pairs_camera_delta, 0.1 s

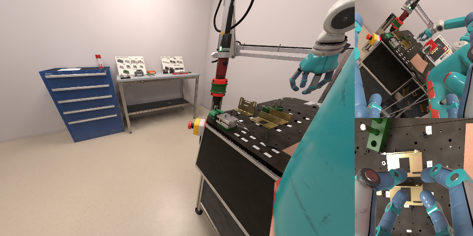R 470 -111 438, 26 68 69, -37 73 -57, 25, tips 0 -19 123, 20 0 123, 0 19 123, -19 0 123. L -343 -51 -31, 70 -34 63, -1 -88 -47, 126, tips 0 73 123, 73 0 123, 0 -73 123, -73 0 123. Base. Head -46 28. Camera 1116, 0 -89 -46

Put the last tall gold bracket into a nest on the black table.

R: position x=+0 y=+0 z=+0 grip=-1 thumb thumb_x=+0 thumb_y=+1 thumb_z=+0 index index_x=+0 index_y=+0 index_z=+0 middle middle_x=+0 middle_y=+0 middle_z=+0 ring ring_x=+0 ring_y=+0 ring_z=-1 | L: position x=+0 y=+0 z=-1 | base forward=-12 left=+1 turn_left=-0.6
